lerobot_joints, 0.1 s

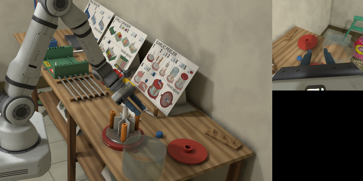R joints -17 18 134 -97 46 -35, 541 -19 200, 59 -56 -58, -69 -72 0, 40. Torso joints 498. Camera 57 -1136 933, 34 82 -47, 94 -33 9
{"j1.pos": -17.0, "j2.pos": 17.7, "j3.pos": 134.1, "j4.pos": -96.5, "j5.pos": 45.7, "j6.pos": -34.8, "grip.pos": 37, "t1.pos": 498.2}

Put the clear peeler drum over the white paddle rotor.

{"j1.pos": -9.4, "j2.pos": 19.5, "j3.pos": 135.2, "j4.pos": -109.4, "j5.pos": 41.8, "j6.pos": -30.2, "grip.pos": 37, "t1.pos": 498.2}
